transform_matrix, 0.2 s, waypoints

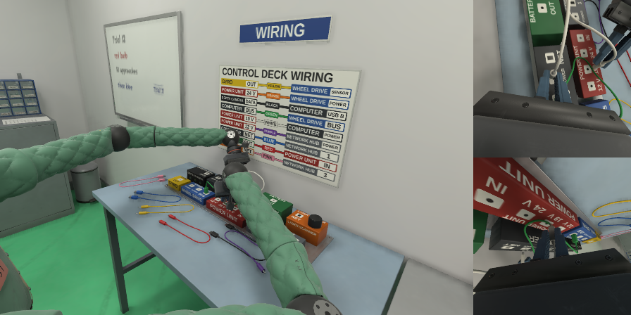R 809 145 79, 24 58 -78, -92 38 0, 12. L 941 195 109, -12 -64 -76, -98 19 0, 12. Base. Camera 268 -576 587, 60 73 -34, 78 -62 4
right matrix: -0.294 -0.924 0.244 0.809 -0.717 0.382 0.583 0.145 -0.632 -0.004 -0.775 0.079; gripper: 0.012
left matrix: -0.147 -0.981 -0.125 0.941 -0.747 0.192 -0.636 0.195 0.648 0.000 -0.761 0.109; gripper: 0.012
base: 0.000 0.000 0.000

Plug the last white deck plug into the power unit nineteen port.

right matrix: -0.298 -0.923 0.243 0.821 -0.719 0.384 0.580 0.148 -0.629 -0.002 -0.778 0.076; gripper: 0.000
left matrix: -0.148 -0.981 -0.123 0.933 -0.756 0.192 -0.626 0.198 0.638 0.000 -0.770 0.105; gripper: 0.000
